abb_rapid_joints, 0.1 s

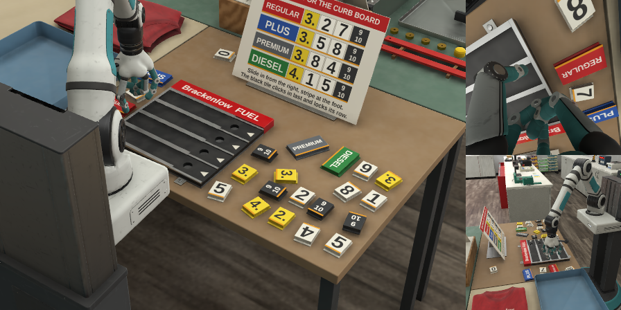R joints -30 33 107 0 41 24, 499 258 68, -2 -1 -100, 99 11 -2, 63, tips 0 -53 147, -20 7 93, 19 27 146, -19 27 146, 13 4 121. Torso joints 665. Base. Camera -823 -895 1280, 65 42 -63, 54 -84 0
MoveAbsJ [-30.4,33.0,107.3,-0.2,40.9,24.1], vmax, fine, tool0;
g_MoveTo 63.5;
Set_thumb [0.0,-53.2,146.6];
Set_index [-20.1,6.6,92.9];
Set_middle [19.2,26.9,146.5];
Set_ring [-19.2,26.9,146.5];
Set_little [12.7,4.4,121.0];
Set_torso [665.3];
Set_base [0.0,0.0,0.0];

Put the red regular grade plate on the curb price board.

MoveAbsJ [-33.3,38.2,99.2,0.3,43.5,32.4], vmax, fine, tool0;
g_MoveTo 63.3;
Set_thumb [0.0,-53.4,146.4];
Set_index [-20.1,6.3,93.3];
Set_middle [19.4,27.1,146.4];
Set_ring [-19.4,27.1,146.4];
Set_little [14.5,4.8,119.0];
